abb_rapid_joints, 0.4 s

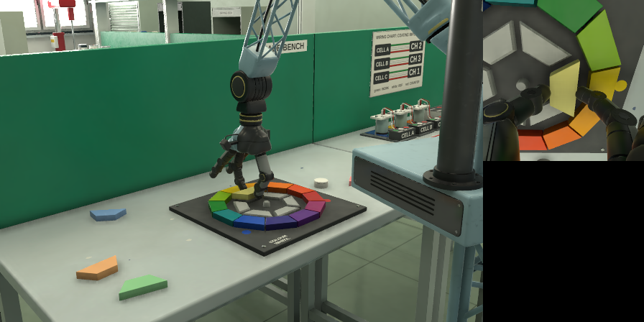R joints -37 37 -10 118 15 25 -3, 563 288 36, 2 2 -100, 95 33 3, 35, tips 0 -31 176, 30 125 157, 0 28 180, -30 125 157. Torso joints 581. Base. Camera -628 779 496, 89 -35 -29, -37 -93 -3
MoveAbsJ [-37.4,37.5,-9.6,117.5,15.2,24.5,-2.9], vmax, fine, tool0;
g_MoveTo 35.1;
Set_thumb [0.0,-30.9,176.2];
Set_index [30.3,124.9,156.7];
Set_middle [0.0,27.5,179.5];
Set_ring [-30.3,124.9,156.7];
Set_torso [581.1];
Set_base [0.0,0.0,0.0];

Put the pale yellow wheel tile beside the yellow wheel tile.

MoveAbsJ [-37.1,38.2,-9.2,117.6,15.4,23.7,-3.2], vmax, fine, tool0;
g_MoveTo 20.2;
Set_thumb [0.0,-24.7,175.5];
Set_index [30.3,125.6,156.7];
Set_middle [0.0,16.0,176.6];
Set_ring [-30.3,125.6,156.7];
